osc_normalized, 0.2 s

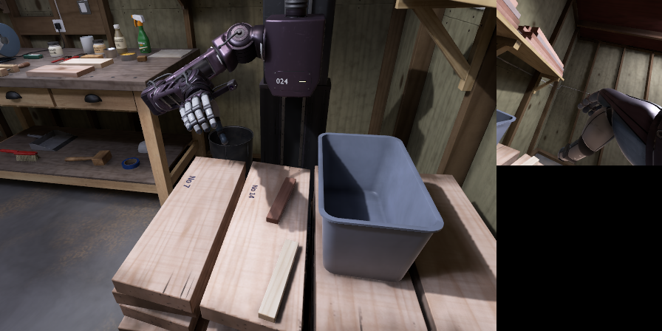R 563 -109 1025, 62 52 -59, 70 -4 71, 70, tips 12 -2 104, 18 81 106, 3 81 105, -10 81 102, -24 81 89. Camera 1044 52 1262, -83 -18 -53, -19 98 -3

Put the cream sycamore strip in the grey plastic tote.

[0.070, 0.074, -0.090, -0.202, -0.033, 0.105, -0.73, 0.000, 0.000, 0.000, 0.000, 0.000, 0.000, 0.000, 0.000, 0.000, 0.000, 0.000, 0.000, 0.000, 0.000, 0.000]
